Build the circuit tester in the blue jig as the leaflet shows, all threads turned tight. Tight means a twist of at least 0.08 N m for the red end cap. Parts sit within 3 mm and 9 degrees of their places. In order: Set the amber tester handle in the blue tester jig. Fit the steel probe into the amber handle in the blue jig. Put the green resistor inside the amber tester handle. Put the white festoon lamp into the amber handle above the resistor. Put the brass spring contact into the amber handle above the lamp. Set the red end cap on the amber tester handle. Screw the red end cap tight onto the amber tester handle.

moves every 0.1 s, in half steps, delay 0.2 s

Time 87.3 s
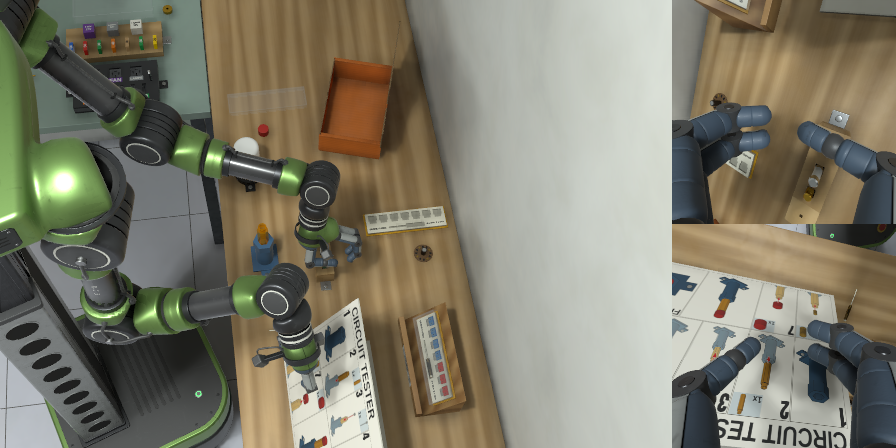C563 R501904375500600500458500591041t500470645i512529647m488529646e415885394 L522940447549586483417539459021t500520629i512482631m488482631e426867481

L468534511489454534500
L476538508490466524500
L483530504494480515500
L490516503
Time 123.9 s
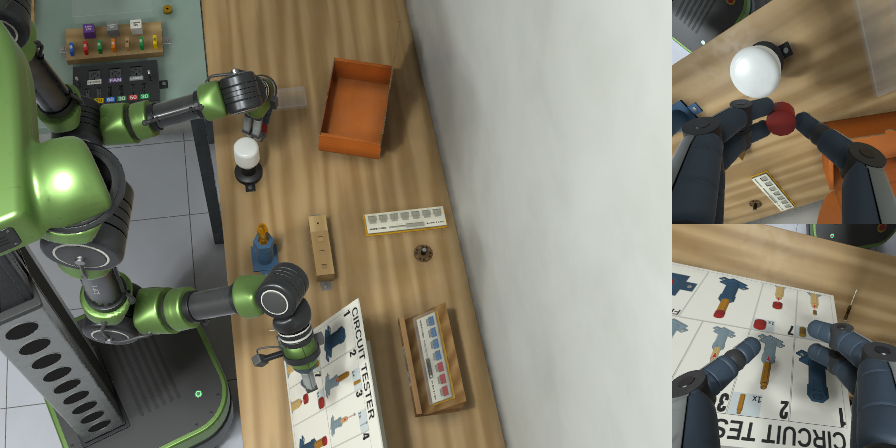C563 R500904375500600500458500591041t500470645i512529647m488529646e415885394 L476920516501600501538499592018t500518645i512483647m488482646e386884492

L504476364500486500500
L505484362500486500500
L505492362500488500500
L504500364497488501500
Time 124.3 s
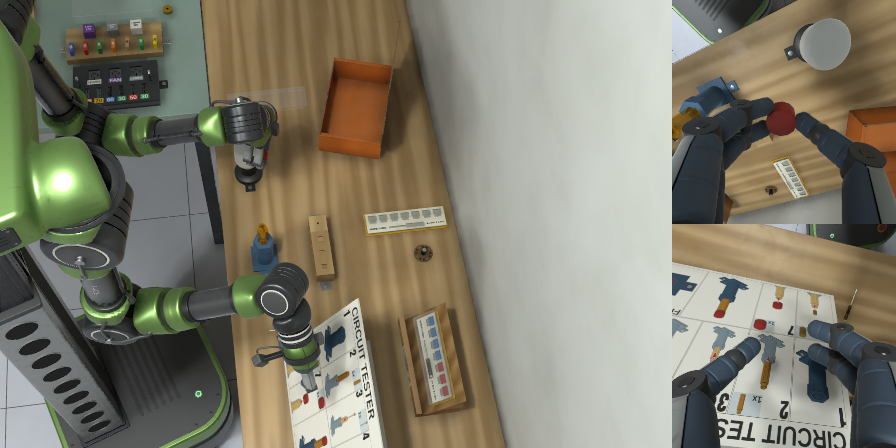C563 R501904375500600500458500591041t500470645i512529647m488529646e415885394 L477915494500600501531499595018t500518645i512483647m488482646e390884488

L504506375498488499500
L504512387498488499500
L502520408498490499500
L500524429498492499500
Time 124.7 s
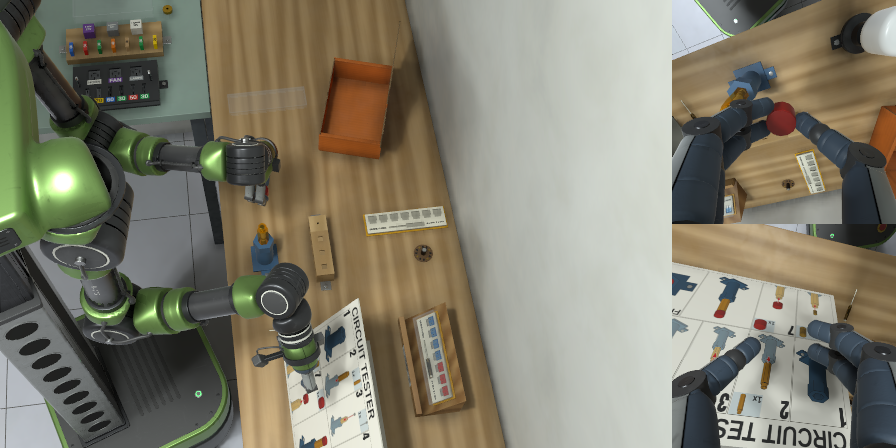C563 R501904375500600500458500591041t500470645i512529647m488529646e415885394 L479915472500600501525499597018t500517645i512483647m488482646e396882482

L498520456
hold
hold
hold
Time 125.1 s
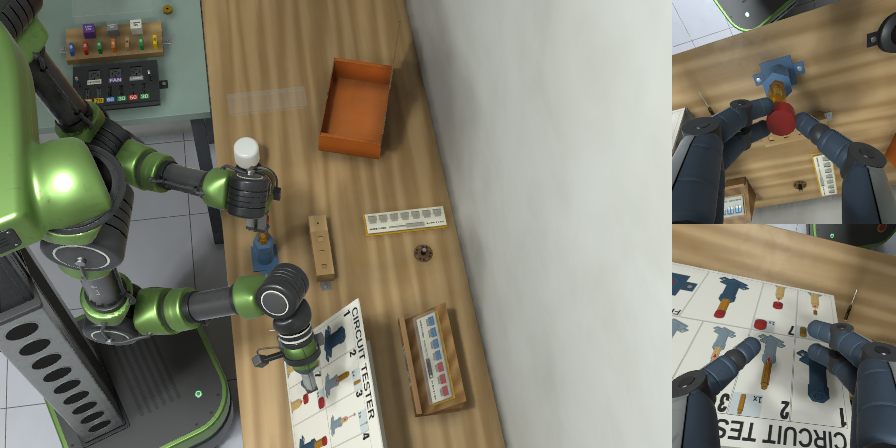C563 R501904375500600500458500591041t500470645i512529647m488529646e415885394 L479919461501600501520499598018t500518645i512483647m488482646e398881479

hold
L495506502498500499500
L495512502497500497500
L494516504
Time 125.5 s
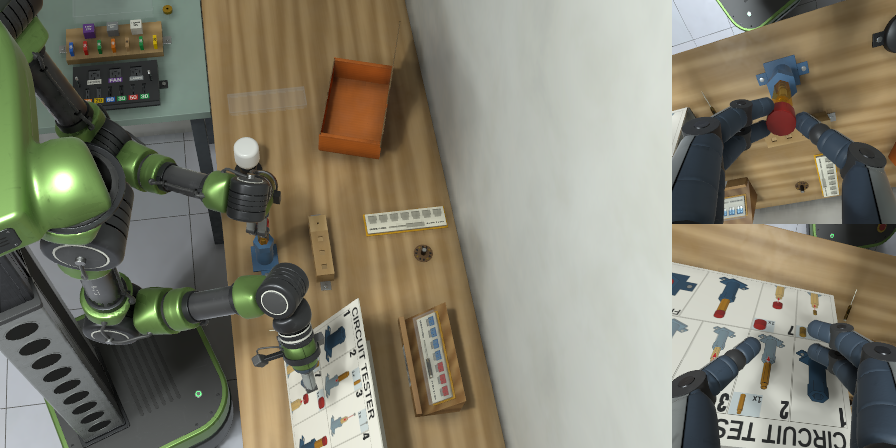C563 R501904375500600500458500591041t500470645i512529647m488529646e415885394 L479919460501600500520500598018t500518645i512483647m488482646e398881479

L495514502
L497512503498500499500
L497510501498506499500
L497506501498532499500
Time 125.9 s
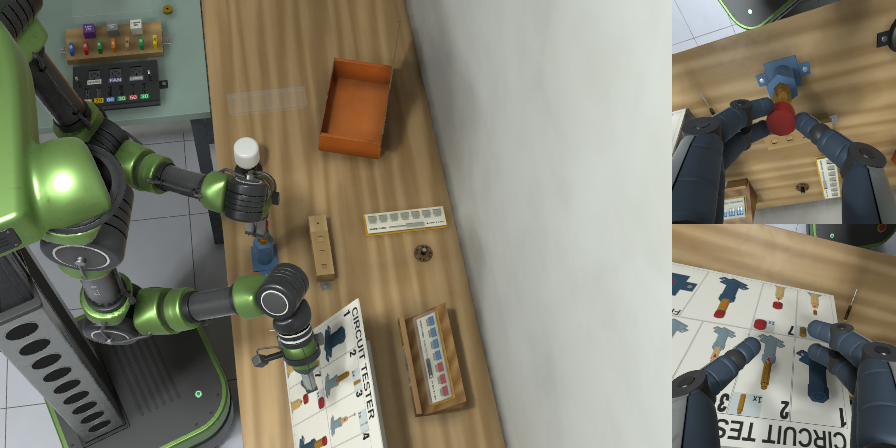C563 R500904375500600500458500591041t500470645i512529647m488529646e415885394 L479922460502600499520501598018t500518645i512483647m488482646e397881479

L497502501498564499500
L497502501500588500500
L499500502501600498500
L499500502501604498500
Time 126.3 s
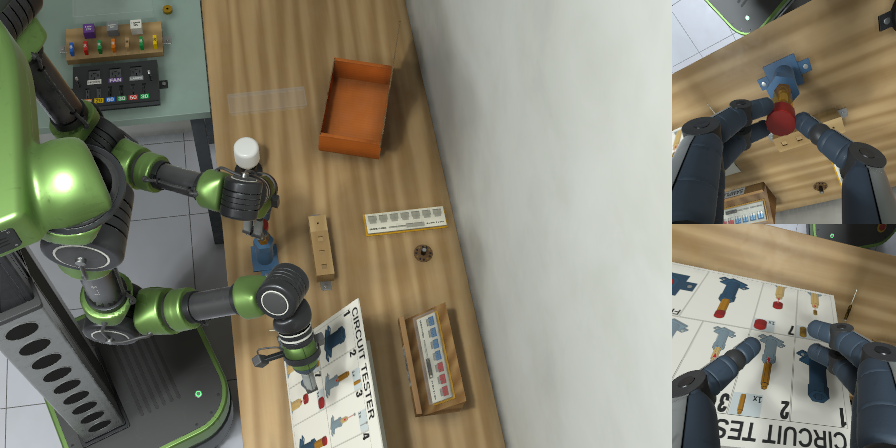C563 R501904375500600500458500591041t500470645i512529647m488529646e415885394 L479922460501600497546502589019t500517645i512483647m488482646e393883481

L499500502501604498500
L500500500499604497500
L500500500499604497500
L497500501498604499500
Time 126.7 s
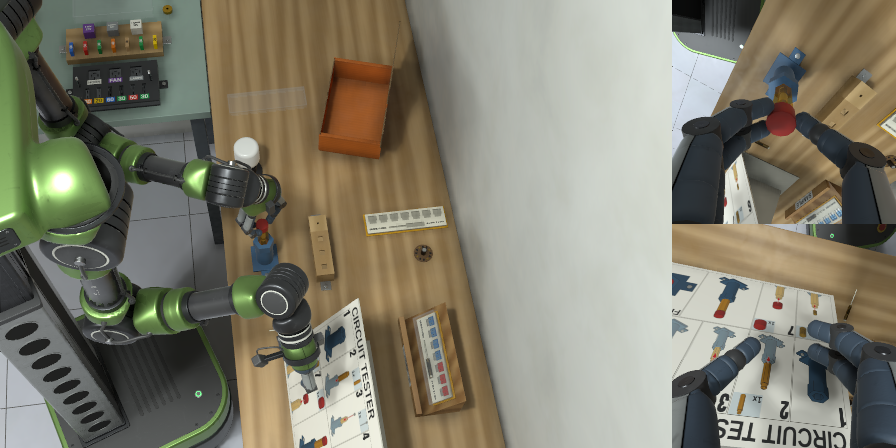C563 R500904375500600500458500591041t500470645i512529647m488529646e415885394 L479923460500600497588502548018t500517645i512483647m488482646e386884485

L497500501499598497500
L497500501499572497500
hold
hold
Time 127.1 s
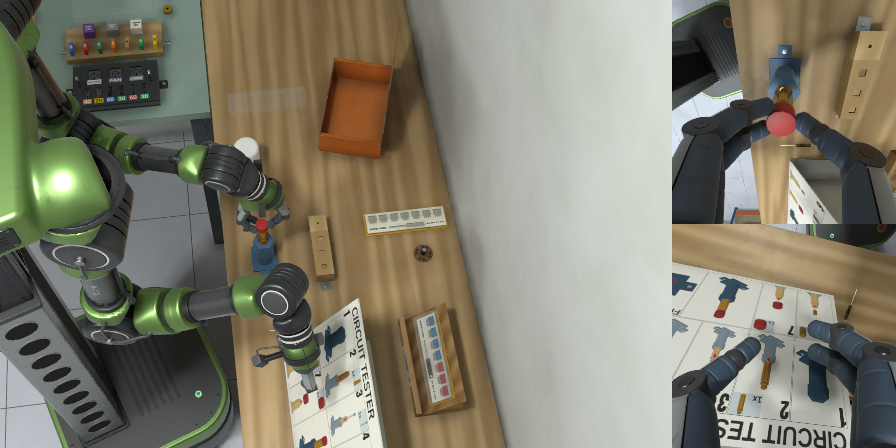C563 R501904375500600500458500591041t500470645i512529647m488529646e415885394 L479923460499600497600501496018t500518645i512483647m488482646e382885488

hold
hold
hold
Lt500494498i500506498m500505498
Lt500498499i500502499m500502499
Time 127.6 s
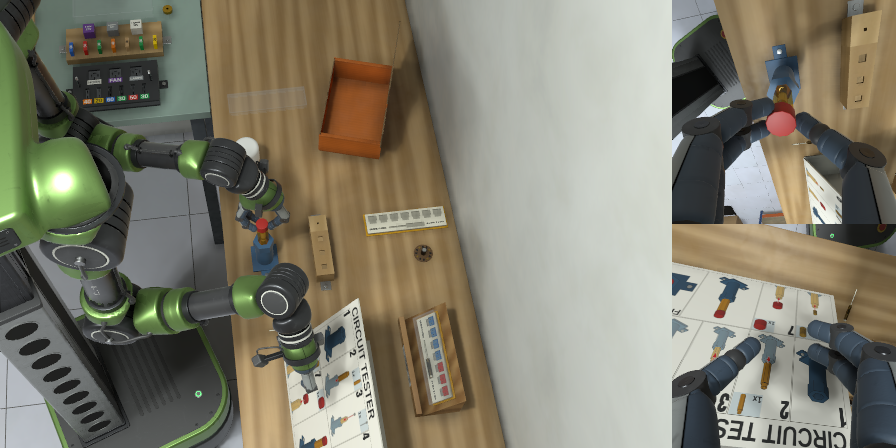C563 R500904375500600500458500591041t500470645i512529647m488529646e415885394 L479923460499600497599501489021t500519645i512482647m488481646e381885488

Lt500501500i500499500m500499500
Lt500502500i500498500m500498500
Lt500503500i500497500m500497500
Lt500504500i500496500m500496500
Lt500503500
Lt500502500i500497500m500499500
L498498499t500501500
L498498499503500499500i500499500
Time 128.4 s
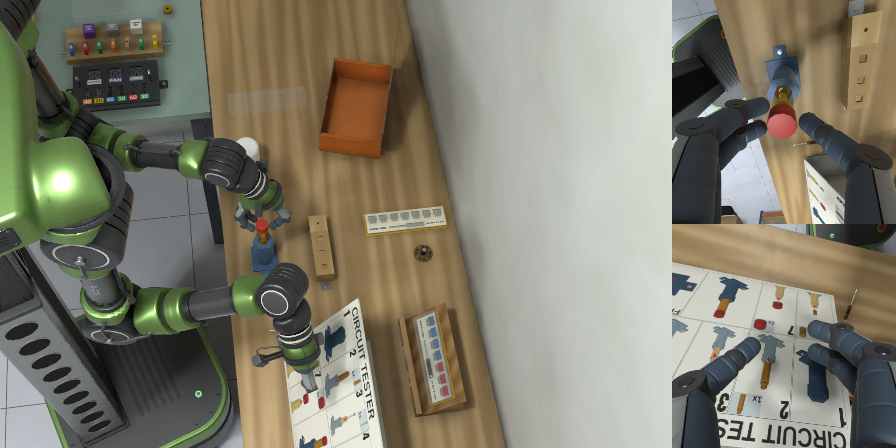C563 R501904375500600500458500591041t500470645i512529647m488529646e415885394 L479923460499600497599501489029t500523645i512478647m488477646e381885488

L499496497505494498500
L498498499506460500500
L498498499504420500500
L498498499502390501500
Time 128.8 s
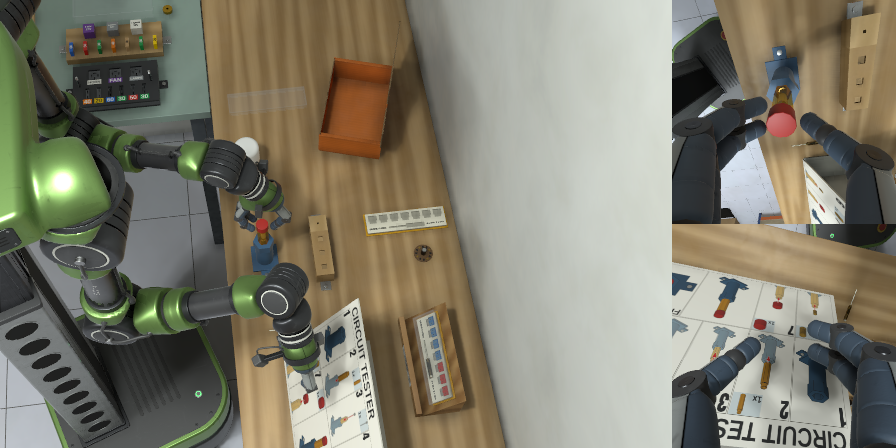C563 R500904375500600500458500591041t500470645i512529647m488529646e415885394 L479923460499600499600501495030t500524645i512477647m488477646e382885488

L498498499501378498500
L500498500501372498500
L501498498503372499500
L500498500503370499500
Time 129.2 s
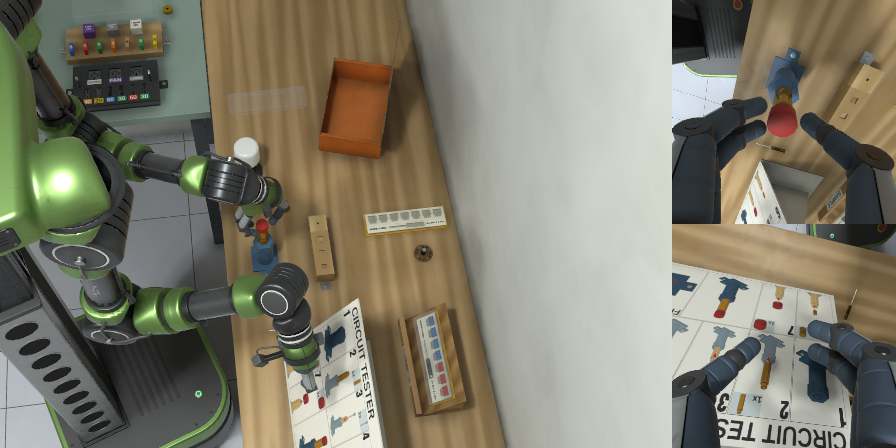C563 R500904375500600500458500591041t500470645i512529647m488529646e415885394 L479923460499600499583502556030t500524645i512477647m488477646e387884484

L503498499503378499500
L519498495503412499500
L535498492
L535498514500480500500
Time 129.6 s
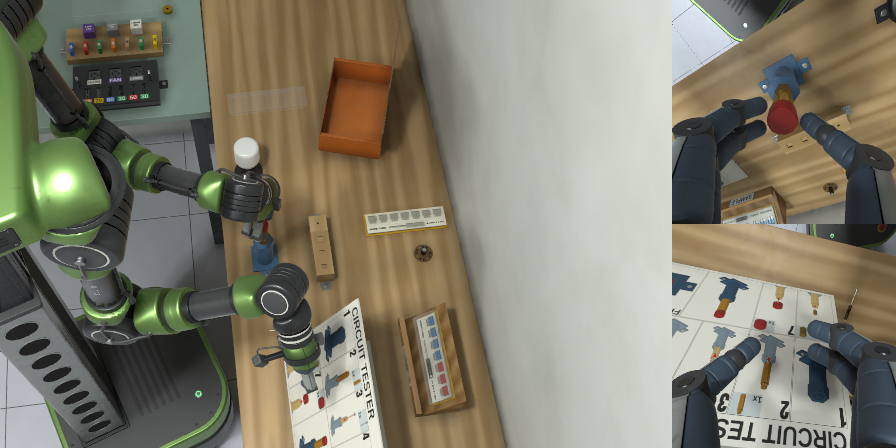C563 R501904375500600500458500591041t500470645i512529647m488529646e415885394 L480923460500600500530501595030t500524645i512477647m488477646e398881479

L523500535
L481500531
L443500518
L420500529i500505499
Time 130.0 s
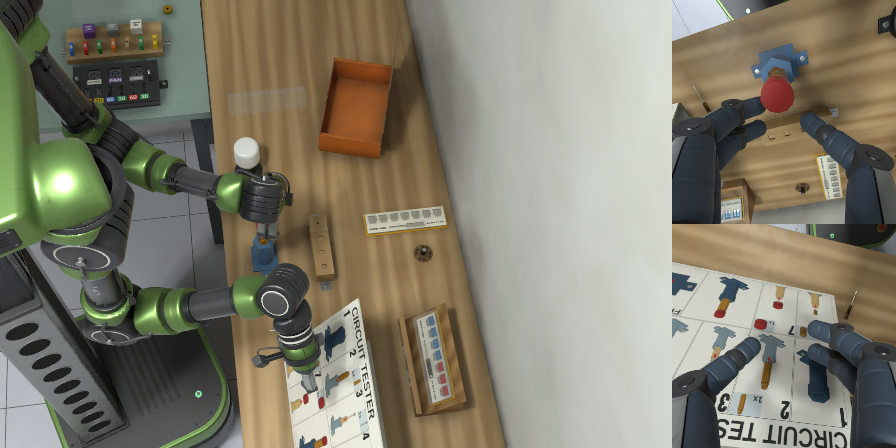C563 R501905375500600500458500591041t500470645i512529647m488529646e415885394 L485923462500600499521501598032t500524645i512473648m488477646e402880478

L417500542i500508498
L439500519i500508498
L469502479i500502499m500511498
L514500437m500510498
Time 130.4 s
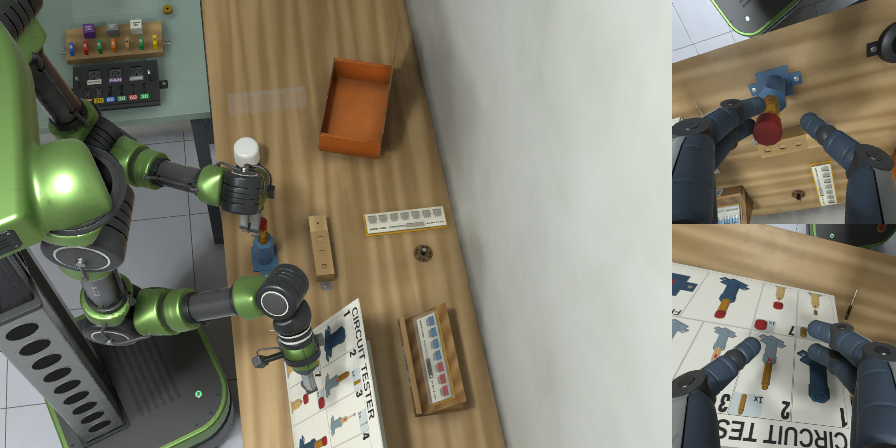C563 R500904375500600500458500591041t500470645i512529647m488529646e415885394 L473923466500600499521501598033t500524645i512477646m488470648e391883483

L550500417i500499501m500503500
L568498430m500500501
L571498461m500499500
L555498518m500499500
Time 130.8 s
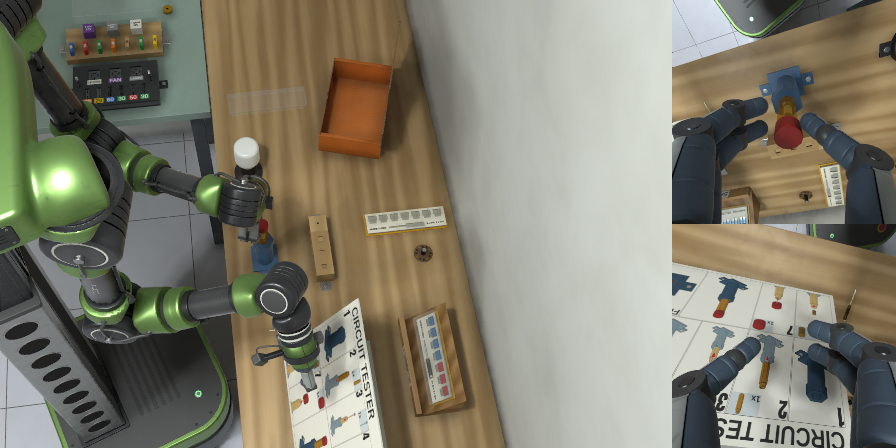C563 R501904376500600500458500591041t500470645i512529647m488529646e415885394 L478923456499600500521500598034t500529646i512477647m488478647e399880477

L526500566t500493499
L481500565t500498500
L441500541
L420498535
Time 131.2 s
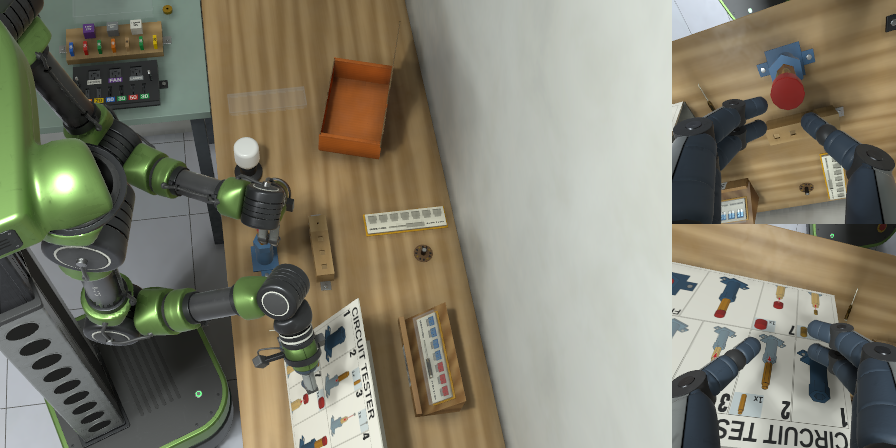C563 R501905375500600500458500591041t500470645i512529647m488529646e415885394 L484923461499600500521501598030t500524646i512476647m488477647e402879478

L418500545i500506498
L441500520i500507498
L471500480i500502499m500511498
L514500437m500509498
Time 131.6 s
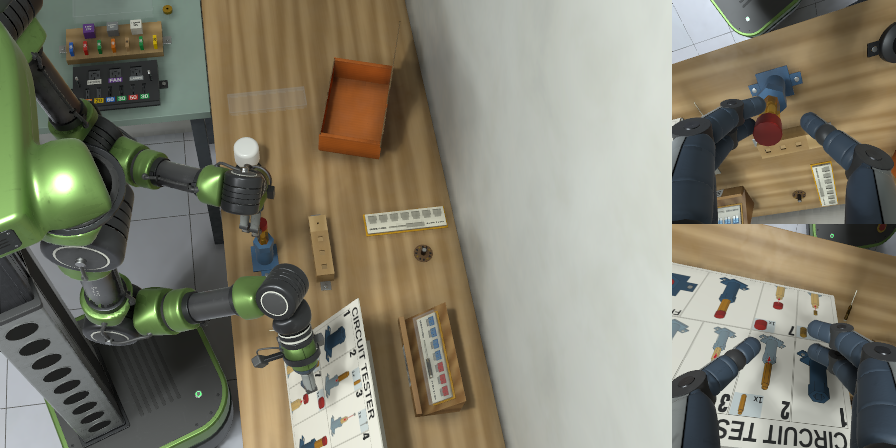C563 R500904375500600500458500591041t500470645i512529647m488529646e415885394 L473923466500600499521501598033t500524646i512477646m488470648e391883483

L548500418m500503500
L568500430m500500501
L571498461m500499501
L555498518m500499500
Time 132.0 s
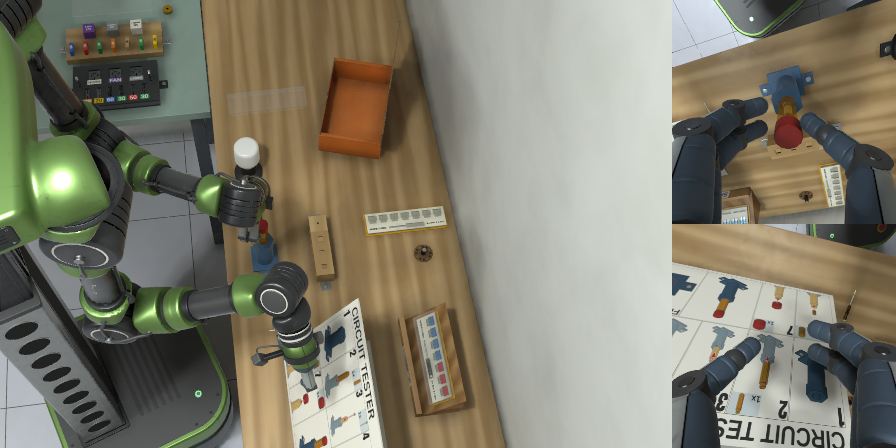C563 R501904376500600500458500591041t500470645i512529647m488529646e415885394 L478924457499600500521500598034t500529647i512478646m488478647e398880478

L526498566t500493498
L481500565t500498499
L441500541
L419498537
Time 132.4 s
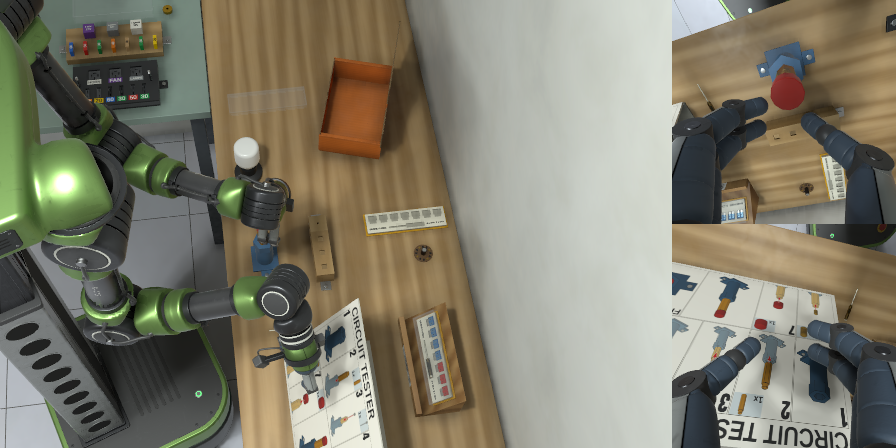C563 R501905375500600500458500591041t500470645i512529647m488529646e415885394 L484923461499600499521501598030t500523645i512476646m488477647e402879478

L418500545i500506499
L441500520i500507499
L472502478i500502500m500511498
L514500437m500509498
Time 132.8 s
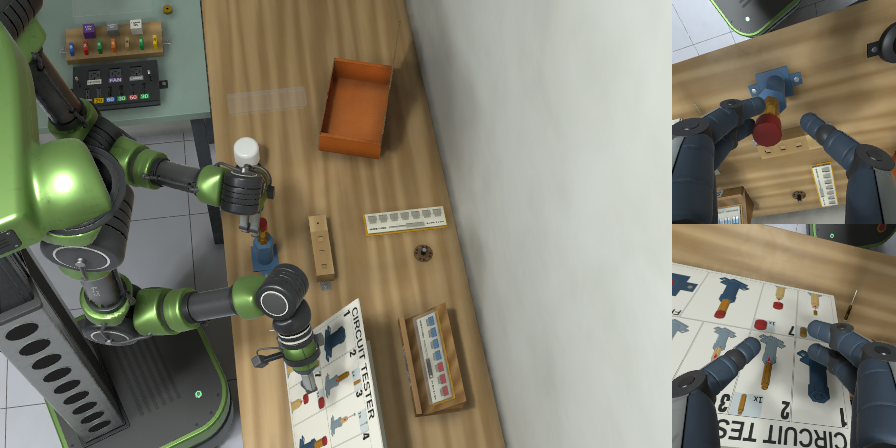C563 R500904375500600500458500591041t500470645i512529647m488529646e415885394 L473923466500600499521501598033t500524645i512477646m488470648e391883483

L550500417m500503499
L568498430
L571498461m500499500
L555498518
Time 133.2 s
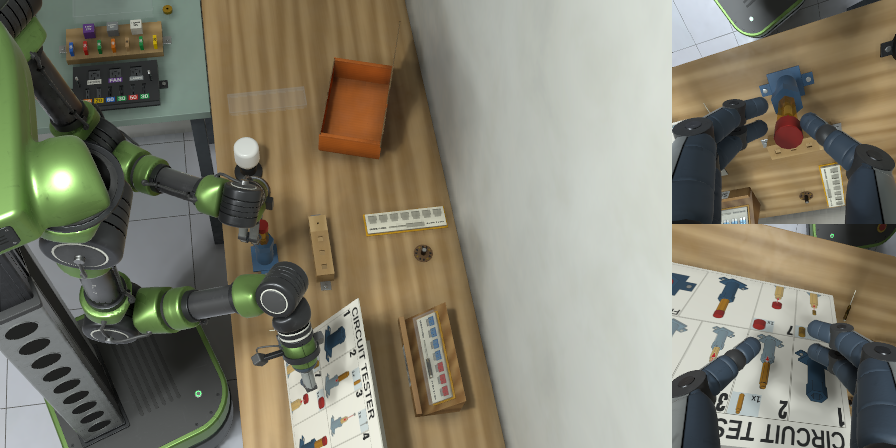C563 R501904376500600500458500591041t500470645i512529647m488529646e415885394 L478924456499600500521500598034t500529646i512478646m488478646e399880477

L526498566t500493499
L481500565t500498500
L441500541
L419498537
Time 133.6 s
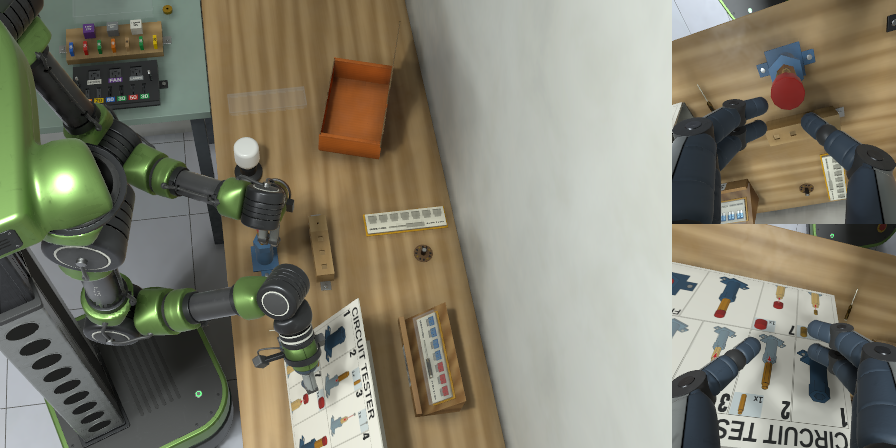C563 R501905375500600500458500591041t500470645i512529647m488529646e415885394 L485924461499600499521501598030t500524645i512477647m488477646e402879478

L417500547
L441500520i500507499m500502500
L470502478i500502499m500511498
L514500437m500508499
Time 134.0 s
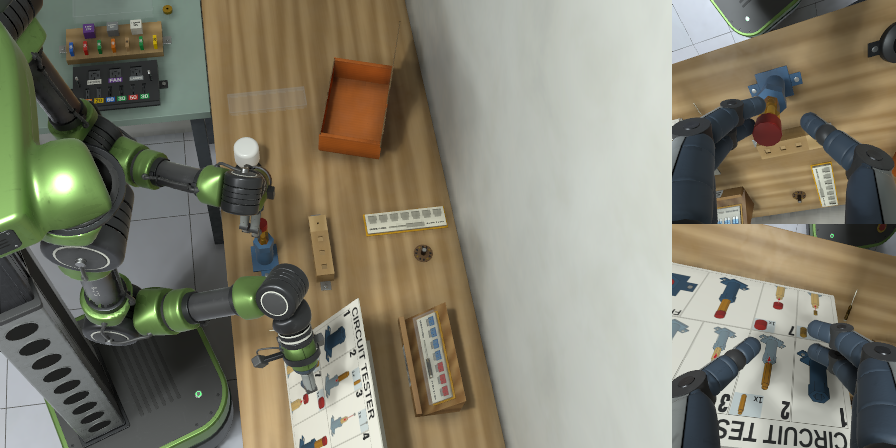C563 R500904375500600500458500591041t500470645i512529647m488529646e415885394 L473924466500600499521501598033t500524646i512477647m488471648e391883483

L550500417i500499500m500502500
L568498430
L571498461
L554498515
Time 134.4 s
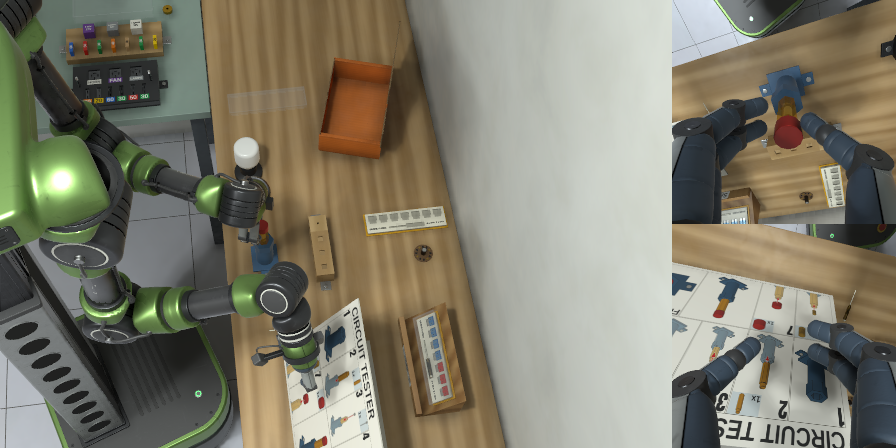C563 R501904376500600500458500591041t500470645i512529647m488529646e415885394 L478924456499600500521500598035t500529646i512477646m488477647e398880478

L525500562t500493498
L479500563t500498499
L440498539
L420498535
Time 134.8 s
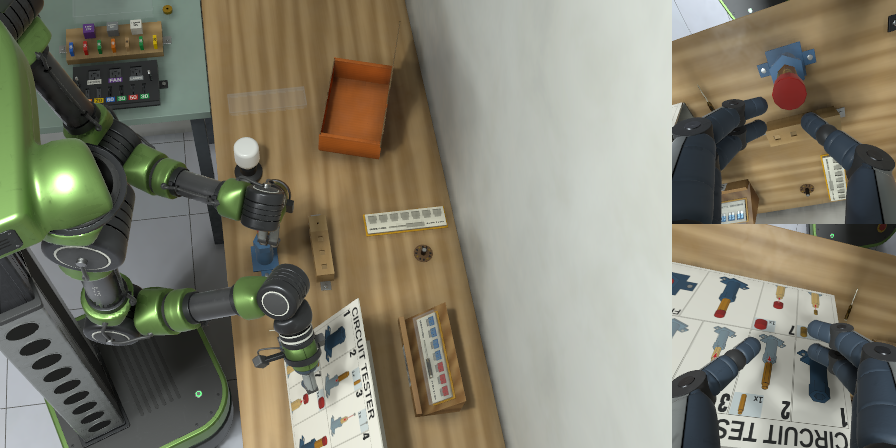C563 R501905375500600500458500591041t500470645i512529647m488529646e415885394 L484924461499600500521501598030t500523645i512477646m488477647e402879478

L418500545i500505499
L443500518i500505499
L476500484i500502500m500510498
L519500462
